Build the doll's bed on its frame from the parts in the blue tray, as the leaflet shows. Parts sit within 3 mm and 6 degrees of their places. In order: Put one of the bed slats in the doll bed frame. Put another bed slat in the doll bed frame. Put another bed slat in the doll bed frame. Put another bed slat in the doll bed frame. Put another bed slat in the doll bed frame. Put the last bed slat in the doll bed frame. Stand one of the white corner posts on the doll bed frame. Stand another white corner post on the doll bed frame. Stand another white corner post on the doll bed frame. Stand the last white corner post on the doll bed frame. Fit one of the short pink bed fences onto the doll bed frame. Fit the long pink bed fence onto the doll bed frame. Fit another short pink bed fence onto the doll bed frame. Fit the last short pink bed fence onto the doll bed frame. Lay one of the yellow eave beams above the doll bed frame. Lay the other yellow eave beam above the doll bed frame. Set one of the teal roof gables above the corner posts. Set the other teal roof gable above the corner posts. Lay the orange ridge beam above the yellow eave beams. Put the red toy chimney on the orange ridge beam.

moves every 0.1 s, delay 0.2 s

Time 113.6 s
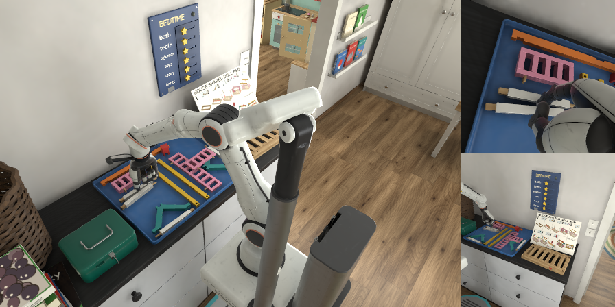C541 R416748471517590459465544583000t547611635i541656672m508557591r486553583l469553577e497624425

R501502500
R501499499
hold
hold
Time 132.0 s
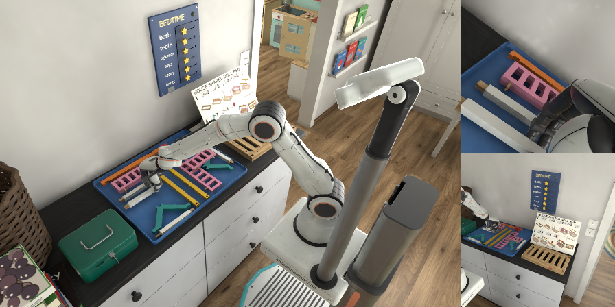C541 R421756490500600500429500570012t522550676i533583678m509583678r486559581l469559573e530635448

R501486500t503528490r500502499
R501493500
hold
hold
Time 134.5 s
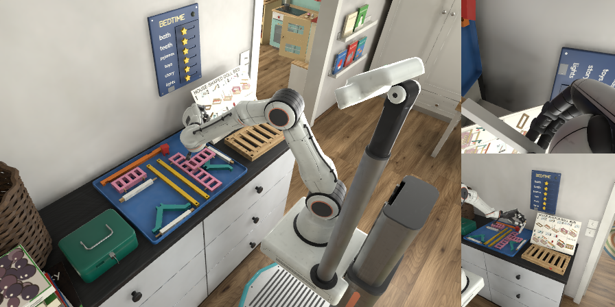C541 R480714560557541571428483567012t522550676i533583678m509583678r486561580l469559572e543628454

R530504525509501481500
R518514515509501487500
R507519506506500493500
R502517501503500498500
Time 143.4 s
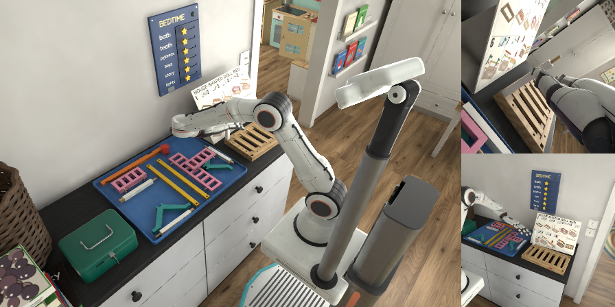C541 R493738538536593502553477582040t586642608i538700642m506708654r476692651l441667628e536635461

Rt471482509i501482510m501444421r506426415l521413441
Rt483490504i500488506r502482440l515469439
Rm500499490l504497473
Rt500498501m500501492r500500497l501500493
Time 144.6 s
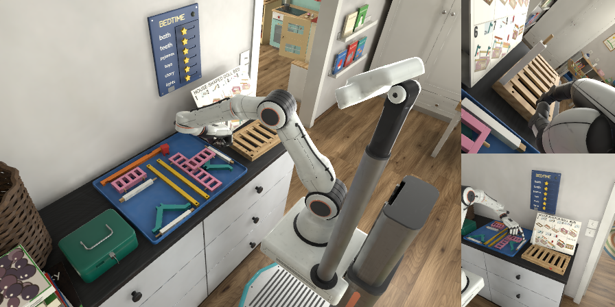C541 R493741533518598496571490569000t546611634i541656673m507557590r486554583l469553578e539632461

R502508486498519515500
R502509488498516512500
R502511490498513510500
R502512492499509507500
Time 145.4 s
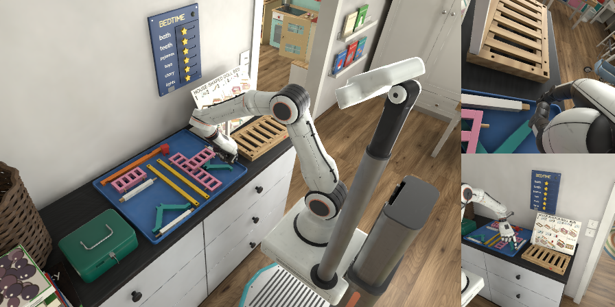C541 R492750522480598494593521532000t546611634i541656673m507557590r486554583l469553577e547627460

hold
hold
R501504499
R502509499499500499500
R502510499
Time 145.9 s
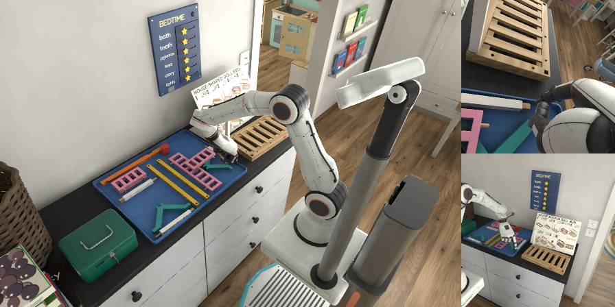C541 R492751522480598494593521532000t546611634i541656673m507557590r486554583l469553577e547628460

R502508500
hold
hold
hold
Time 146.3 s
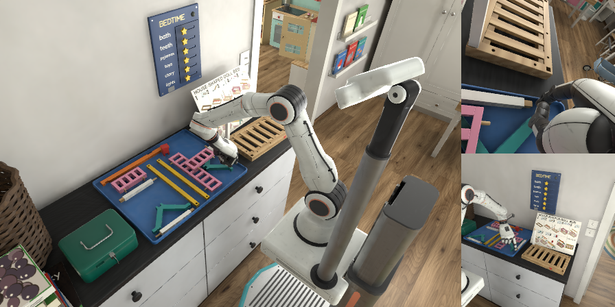C541 R492755522481598493593520531000t546611634i541656673m507557590r486554583l469553577e545629461

R501500499
R501501500
R501502500
R501502500
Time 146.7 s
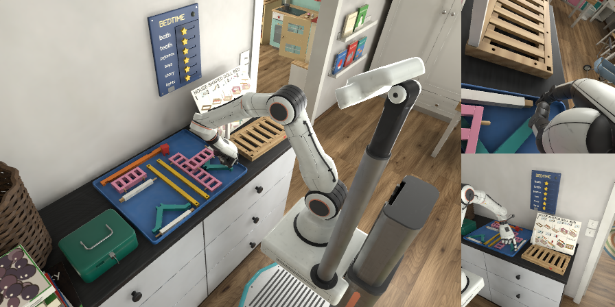C541 R492755522481598493593520531000t546611634i541656673m507557590r486554583l469553577e545629461

R501502499
R501502499
hold
R501500500
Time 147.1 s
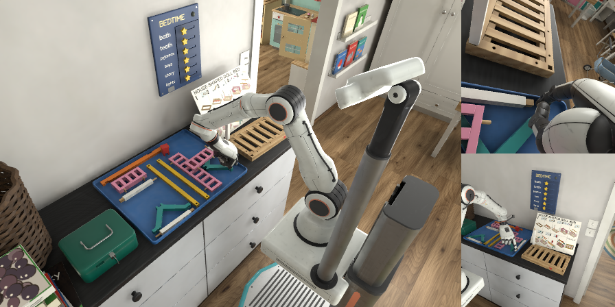C541 R492757522481598493593520531000t546611634i541656673m507557590r486554583l469553577e545630462

hold
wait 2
R497499504
R492499508
R489500510
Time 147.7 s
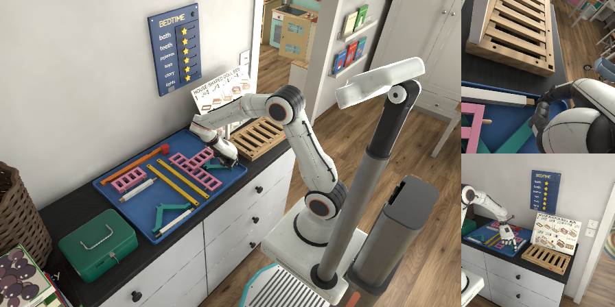C541 R492757522481598493593520531000t546611634i541656673m507557590r486554583l469553577e545630462

R489500510
R490499510
R490499510
R490499510
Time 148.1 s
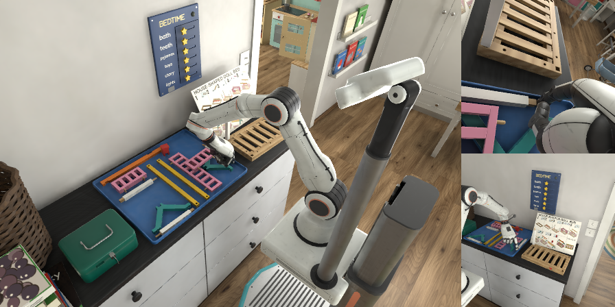C541 R488757526481598493593520531000t546611634i541656673m507557590r486554583l469553577e541633464

R490499510
R490499510
R490500510
R490500510
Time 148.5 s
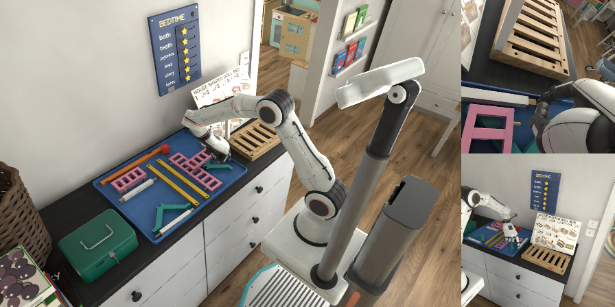C541 R483757531481598493593520531000t546611634i541656673m507557590r486554583l469553577e538636467

R489499510
R489499510
R490499510
R490499510
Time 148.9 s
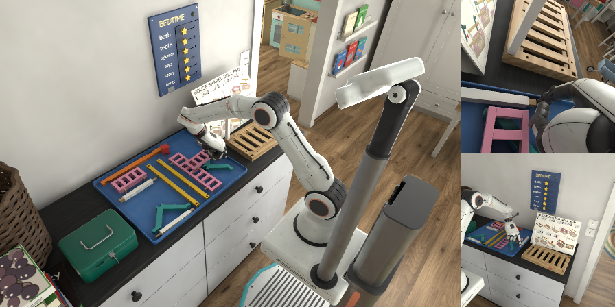C541 R478757535482598493593520531000t546611634i541656673m507557590r486554583l469553577e534641470

R490499510
R490499510
R490499510
R489500510
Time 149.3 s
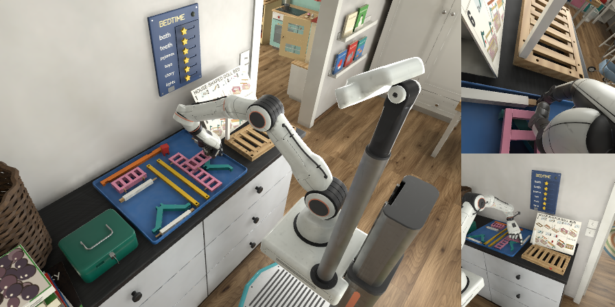C541 R473757540482598493593520531000t546611634i541656673m507557590r486554583l469553577e531646473

R489500510
R490499510
R491499510
R495499506
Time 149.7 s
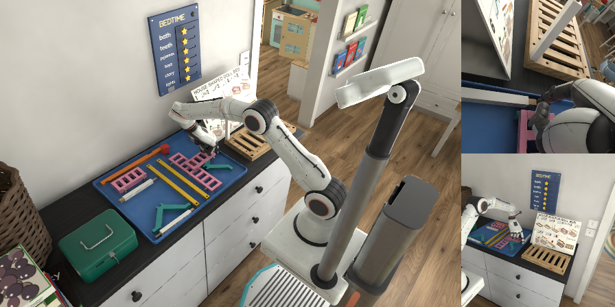C541 R468757544482598493593520531000t546611634i541656673m507557590r486554583l469553577e528651476

hold
hold
R501492499501499501500
R501486499
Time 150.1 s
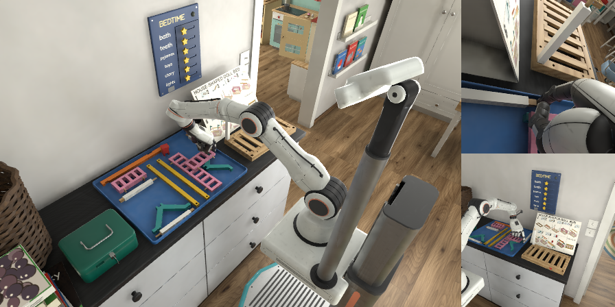C541 R465757547481598493593520531000t546611634i541656673m507557590r486554583l469553577e526655477

R500482500500498501500
R499484501500497501500
R496486503500496500500
R493489503499494500500
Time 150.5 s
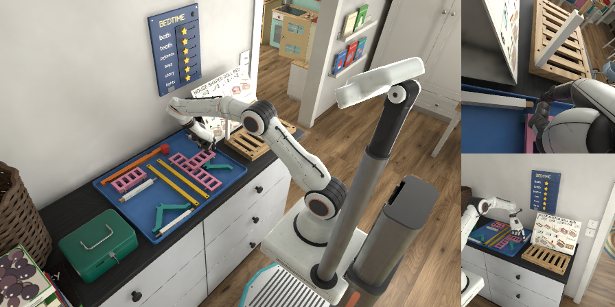C541 R465752547480598493592521533000t546611634i541656673m507557590r486554583l469553577e527652476

R492494504499492500500
R492496504499492500500
R492497504499493500500
R493498504500493500500
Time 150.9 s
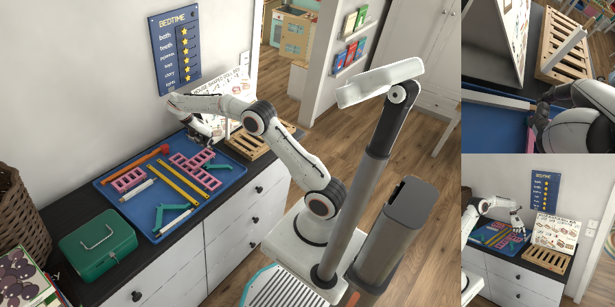C541 R462748548481598490589521541000t546611634i541656673m507557590r486554583l469553577e527653476

R493498504500492501500
R493498504499492501500
R494498505499493501500
R494499505500493501500
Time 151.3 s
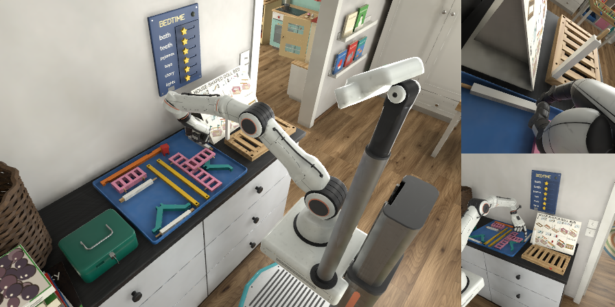C541 R458747550483598487584522551000t546611634i541656673m507557590r486554583l469553577e525655477

R494498505500492501500
R495498504500492501500
R496499505500493501500
R496499505500493501500
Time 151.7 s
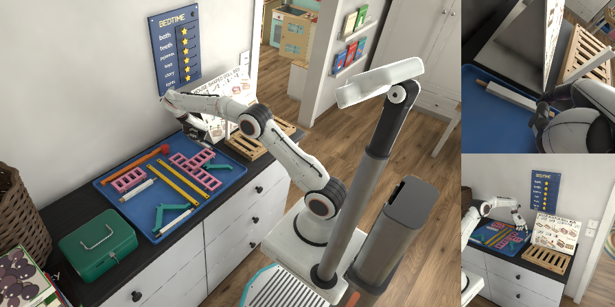C541 R455747552484597484577523560000t546611634i541656673m507557590r486554583l469553577e524657478

R495499505500493501500
R496499505500493501500
R496499506501492501500
R496498506501492501500
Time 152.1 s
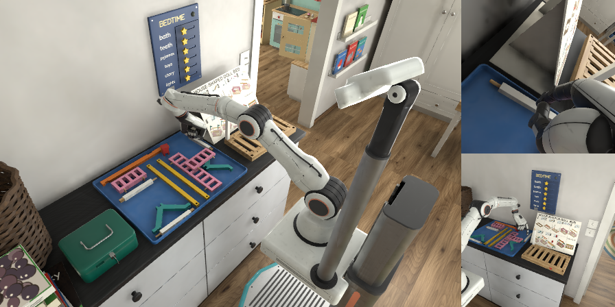C541 R453747554485597481570524568000t546611634i541656673m507557590r486554583l469553577e524658479

R497498506501493501500
R498498507501493501500
R498499507501492501500
R497499508502491501500
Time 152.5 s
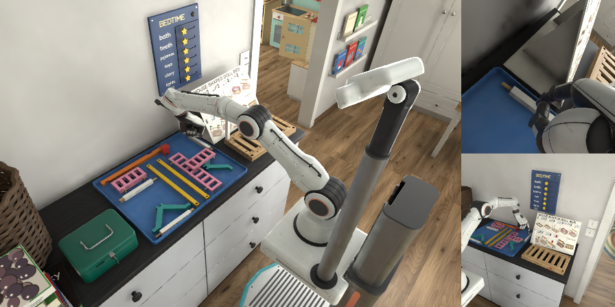C541 R451747557487597480561524576000t546611634i541656673m507557590r486554583l469553577e524659479

R496499511504488500500
R495498514505486500500
R495500516506485499500
R497504517507485499500
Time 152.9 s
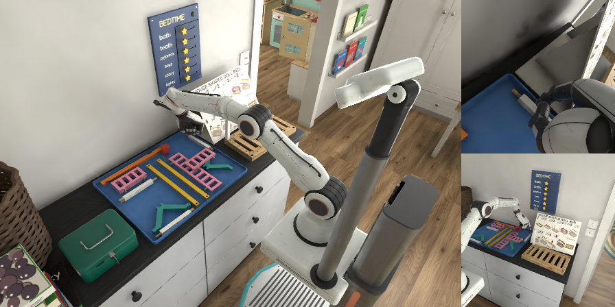C541 R449747561490598481549522585000t546611634i541656673m507557590r486554583l469553577e524659480

R498509513506488499500
R499511507504493499500
R500508502
hold
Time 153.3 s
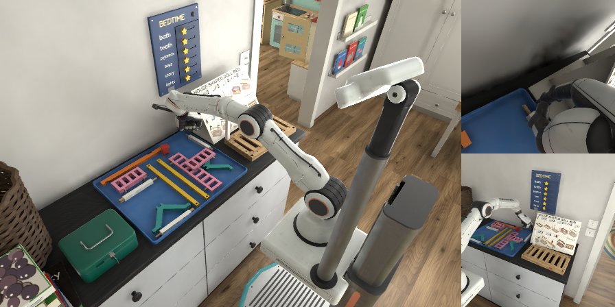C541 R447749568496599487530514594000t546611634i541656673m507557590r486554583l469553577e525659480

hold
hold
hold
R501504500
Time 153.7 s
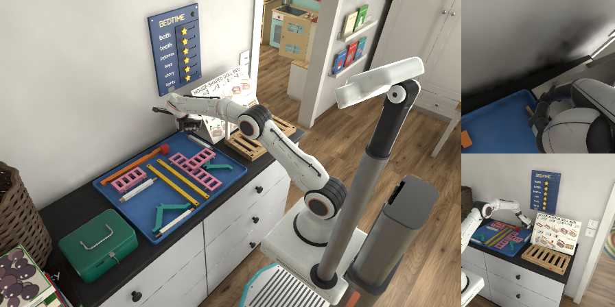C541 R447751569496599489528512595000t546611634i541656673m507557590r486554583l469553577e525660480

R501510501
R501512501
R501509500500501500500
R501503500
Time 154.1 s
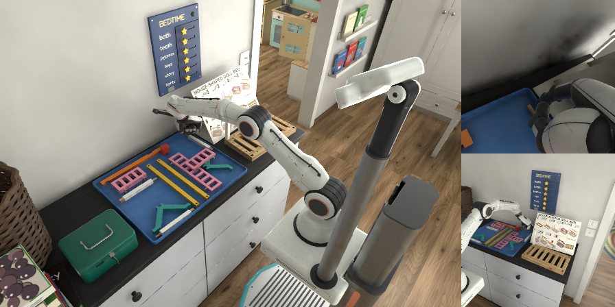C541 R447754569496599489528512595000t546611634i541656673m507557590r486554583l469553577e524661481

R501500500500500500500
hold
R501499499
hold
hold
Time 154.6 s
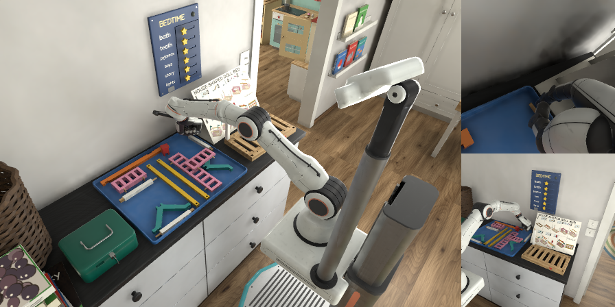C541 R447756569496599488528512595000t546611634i541656673m507557590r486554583l469553577e524662481

R501499500
R501501500
R501502500
R501502499
R501502499
R501502500
